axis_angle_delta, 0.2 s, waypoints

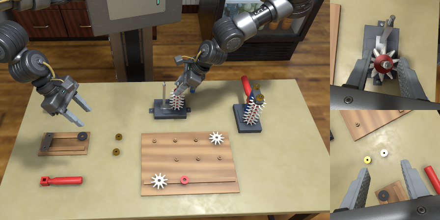R 486 -262 999, 25 43 -87, 87 -50 0, 47. L 380 84 905, -19 -46 -87, -93 38 0, 39. Base. Camera 1020 -176 1672, -57 19 -80, 29 96 2

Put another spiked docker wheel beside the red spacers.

right position: 0.0 0.0 0.0
left position: 1.3 -0.6 4.2; rotation: 0.01 0.00 1.00 5.0
base: 0.0 0.0 0.0
